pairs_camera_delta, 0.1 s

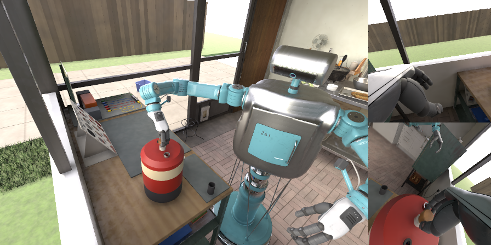R -94 81 797, -5 83 55, 43 51 -74, 25, tips 14 26 124, 22 65 125, 4 65 124. L 302 269 482, -45 49 75, 66 -38 65, 50, tips 15 -14 124, 21 -79 125, 4 -79 126. Base. Camera 832, 5 -84 -55

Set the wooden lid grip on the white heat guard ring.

R: position x=+0 y=+3 z=+1 rotation rx=-1.2 ry=+23.3 rz=+14.6 grip=-14 thumb thumb_x=+4 thumb_y=+27 thumb_z=-9 index index_x=-1 index_y=-17 index_z=-6 middle middle_x=+1 middle_y=-7 middle_z=-3 | L: position x=-1 y=+1 z=-1 rotation rx=+0.0 ry=+0.0 rz=-0.1 grip=-1 thumb thumb_x=+0 thumb_y=+0 thumb_z=+0 index index_x=+0 index_y=+0 index_z=+0 middle middle_x=+0 middle_y=+0 middle_z=+0 | base forward=+0 left=+0 turn_left=+0.0
